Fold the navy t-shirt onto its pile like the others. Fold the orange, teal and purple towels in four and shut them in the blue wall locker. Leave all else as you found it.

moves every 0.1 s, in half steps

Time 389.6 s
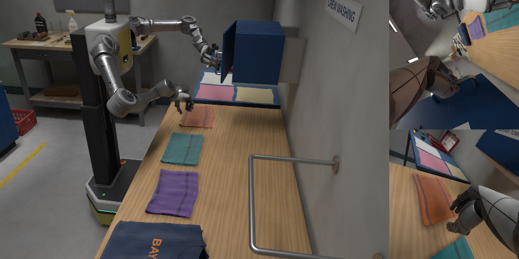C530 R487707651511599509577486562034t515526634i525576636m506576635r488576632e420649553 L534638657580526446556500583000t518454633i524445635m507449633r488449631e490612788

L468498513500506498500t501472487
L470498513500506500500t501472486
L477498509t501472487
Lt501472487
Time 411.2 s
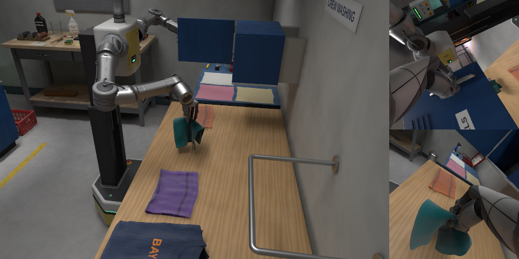C530 R496692597502600505535495593005t515533635i525552635m510556637r489553632e408634539 L488638752527526407596500528000t518454633i524446635m506451633r488449631e425609845

Rt505540483 Lt515467482
Rt505540483 Lt515467482
Rt505540483 Lt515467482
Rt505540483 Lt515467482
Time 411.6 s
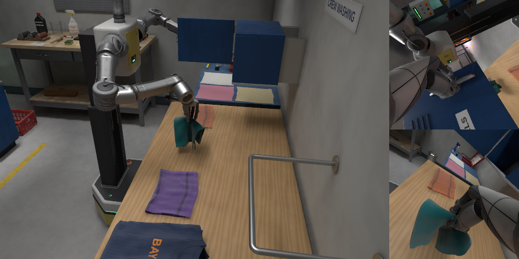C530 R497692597502600505536495593005t516533635i525552635m510556637r489553632e408634539 L488638752527526407596500528000t518454633i524446635m506451633r488449631e425609845

Rt505540483 Lt515467482
Rt505540483 Lt515467482
R494498499t505540483 Lt515467482
Rt505540483 Lt515467482
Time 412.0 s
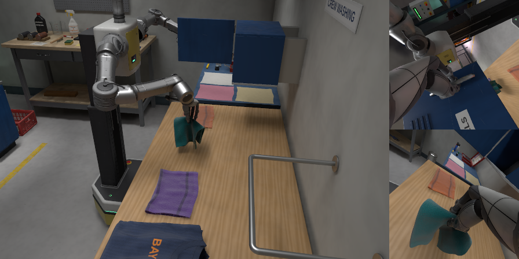C530 R496692597502600505536495593005t516533635i525552635m510556637r489553632e408634539 L488638752527526407596500528000t518454633i524446635m506451633r488449631e425609845

R496496499t505540483 Lt515467482
Rt505540483 Lt515467482
Rt505540483 Lt515467482
Rt505540483 Lt515467482
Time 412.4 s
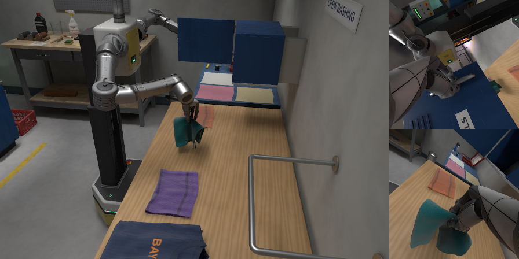C530 R496692597502600505536495593005t516533635i525552635m510556637r489553632e408633539 L488638752527526407596500528000t518454633i524446635m506451633r488449631e425609845

Rt505540483 Lt515467482
Rt505540483 Lt515467482
Rt505540483 Lt515467482
Rt505540483 Lt515467482
